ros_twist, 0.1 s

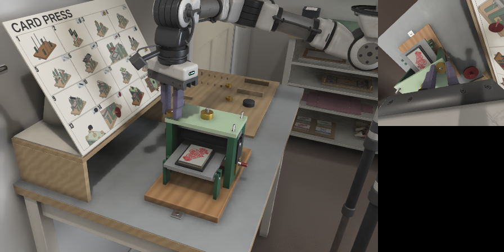R 650 422 184, -1 0 -100, 94 -35 -1, 23. Base. Camera 357 1095 550, 30 -82 -48, -93 -37 4

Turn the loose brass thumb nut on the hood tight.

twist: {linear: {x: 0.000, y: 0.000, z: 0.000}, angular: {x: 0.01, y: 0.03, z: -2.11}}
gripper: {position: 0.012}
cmd_vel: {linear: {x: 0.000, y: 0.000}, angular: {z: 0.00}}
